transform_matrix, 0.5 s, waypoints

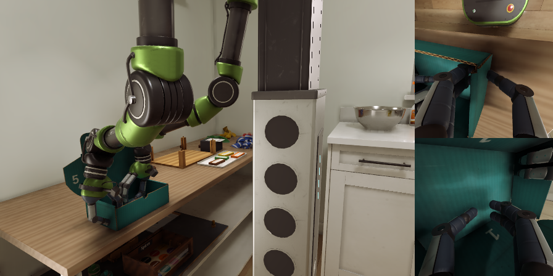R 442 -19 29, 6 59 -80, 8 80 59, 21, tips 0 -20 146, 12 18 146, -12 18 147. L 389 111 32, -2 -29 -96, 7 96 -29, 10, tips 0 12 143, 12 -15 146, -12 -16 146. Base. Camera -219 609 407, 46 -87 -18, -88 -47 -3
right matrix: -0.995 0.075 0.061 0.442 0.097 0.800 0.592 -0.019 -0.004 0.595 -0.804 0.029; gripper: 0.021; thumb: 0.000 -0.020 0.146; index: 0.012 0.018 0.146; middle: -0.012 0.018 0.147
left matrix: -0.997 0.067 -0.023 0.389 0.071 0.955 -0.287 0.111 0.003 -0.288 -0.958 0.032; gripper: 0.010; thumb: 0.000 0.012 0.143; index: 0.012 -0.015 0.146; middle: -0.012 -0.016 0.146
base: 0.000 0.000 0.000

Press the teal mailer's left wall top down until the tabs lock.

right matrix: -0.994 0.089 0.066 0.455 0.111 0.776 0.621 0.037 0.004 0.625 -0.781 0.082; gripper: 0.041; thumb: 0.000 -0.030 0.146; index: 0.012 0.028 0.146; middle: -0.012 0.028 0.147
left matrix: -0.997 0.068 -0.023 0.389 0.071 0.955 -0.289 0.111 0.002 -0.290 -0.957 0.033; gripper: 0.000; thumb: 0.000 -0.004 0.135; index: 0.012 0.002 0.139; middle: -0.012 0.002 0.138
